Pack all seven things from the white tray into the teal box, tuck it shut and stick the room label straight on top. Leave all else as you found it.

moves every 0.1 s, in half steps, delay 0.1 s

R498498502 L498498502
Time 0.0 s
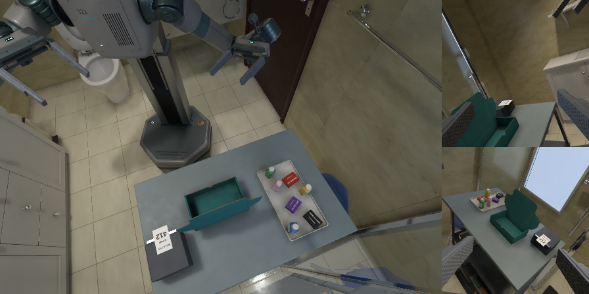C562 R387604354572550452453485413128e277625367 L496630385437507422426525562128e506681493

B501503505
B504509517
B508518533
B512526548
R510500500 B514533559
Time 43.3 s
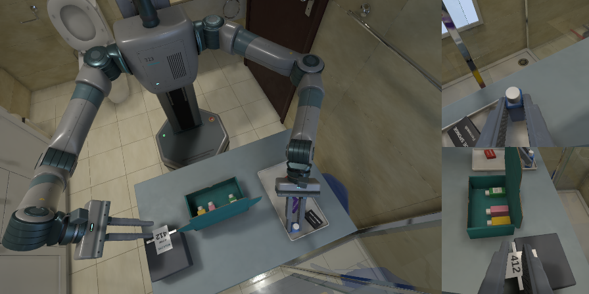C562 R439660268567574506508500400020e350656321 L549692270497567426400500504024e571644404

L478414538500522468500
L460422572503542443500
L449444591504560420500
L446466596506570407500
L447482595509578402500e512440532
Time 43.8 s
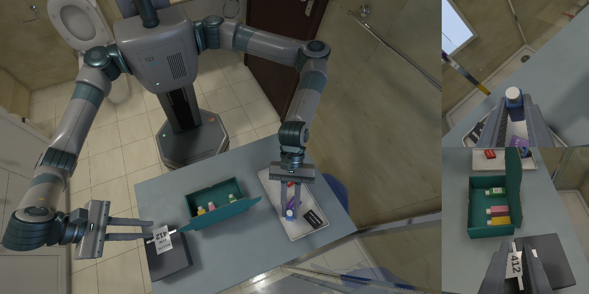C562 R439660268567574506508500400020e350656321 L543679280501568426408530526024e574634409

L446488592512580399500e506438526
L442490587516582399500e497434515
L433492580518582400500e486434500
L423496566521584400500e470430480
L413500552522584401500e454424461
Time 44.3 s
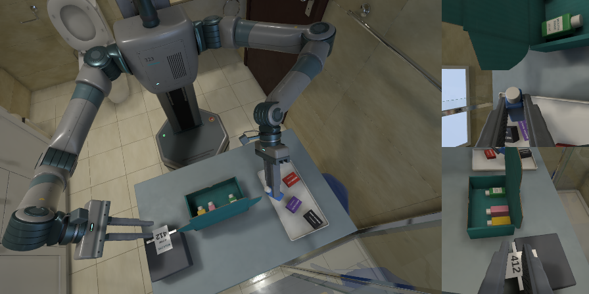C562 R439660268567574506508500400020e350656321 L532677298509570429473570566024e575621414

L407502533524584402500
L401506517527584404500
L400508501529586406500
L399510488530586407500e389428411
L393512472530584411500e372434404
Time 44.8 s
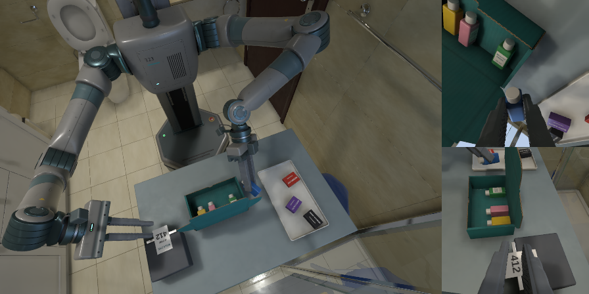C562 R439660268567574506508500400020e350656321 L513678302517573434558547567024e563606404

L388514459530580418500e360444403
L391514454523560438500
L406514457515538461500
L437508471
L469504486502508494500
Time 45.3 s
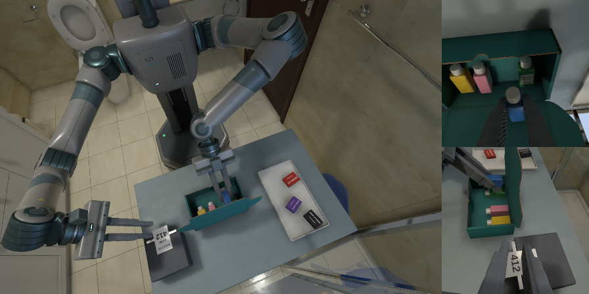C562 R439661267567574506508500400020e350656321 L492681294523575438593502537024e538596386

hold
hold
hold
hold
hold
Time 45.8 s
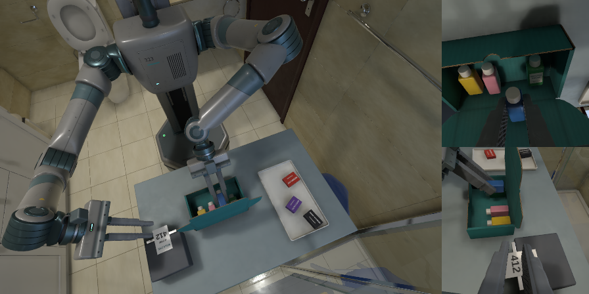C562 R439660268567574506508500400020e350656321 L489681292523575438594500535024e535596383

hold
L503496502
hold
hold
L502498504
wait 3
L501522498
L502548494
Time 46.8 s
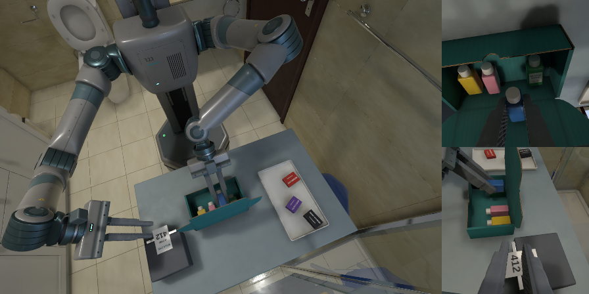C562 R439660268567574506508500400020e350656321 L490681292523575438594500535024e535596384

L504566491
L505568489
L505558493
L503544495
L501532498
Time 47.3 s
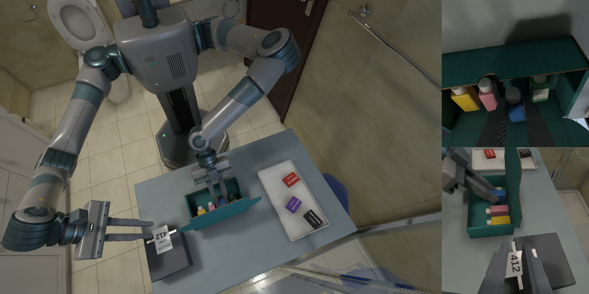C562 R439661267567574506508500400020e350656321 L490693290523575438594500535024e535604380

L501522498
L502514501
L502508501500500500510
L502500501500500500504
hold
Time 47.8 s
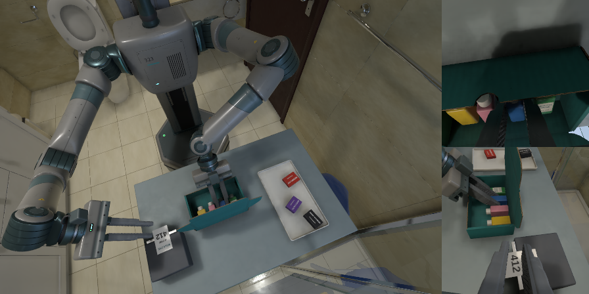C562 R439660268567574506508500400020e350656321 L490698290523575438594500535034e535607378

hold
hold
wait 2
L498470513e497478508
L497440522
L505402538497498505500
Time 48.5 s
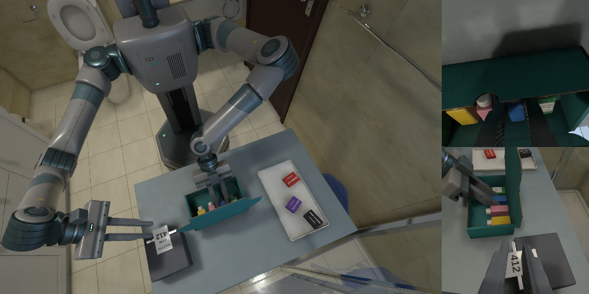C562 R439661268567574506508500400020e350656321 L490697290523575438594500535028e534607378

L523388548495494514500
L561406549490480539500
L597438546486468563526e647518611
L618466540486456587500e670558630
L625480538489452600500e668580643
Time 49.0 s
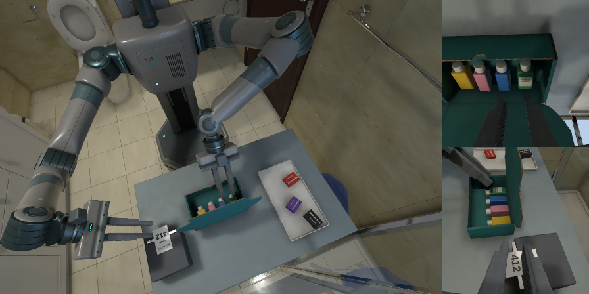C562 R439660268567574506508500400020e350656321 L497679298516575436589517542032e548598392

L622486538496448607500e647590643
L618490540505448608500
L616494539516446606500
L615500541525446605500
L615502541537446601500
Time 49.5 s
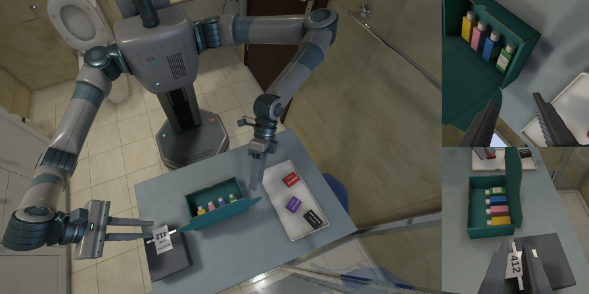C562 R439660268567574506508500400020e350656321 L521677305484575436537565566054e577614420

L613506544547448598500
L610508545556448592500
L608510548563450588500
L615512552566454577500e502532494
L618514555564460566500
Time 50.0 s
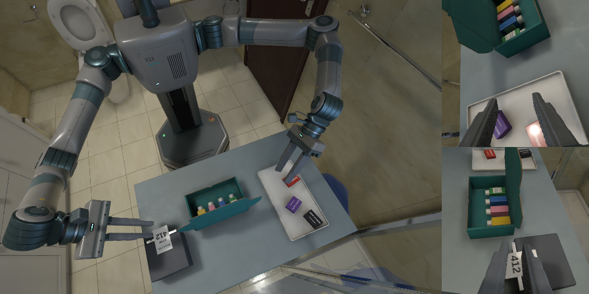C562 R439660268567574506508500400020e350656321 L545679313456574449469541586054e585628433

L608514551547472545500
L590512543529484525500
L557508530513492509500
hold
hold
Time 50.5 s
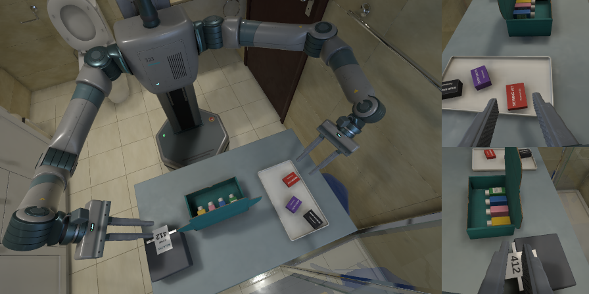C562 R439660268567574506508500400020e350656321 L566682322442572462446500584054e585632432

hold
hold
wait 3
L494498501
hold
hold
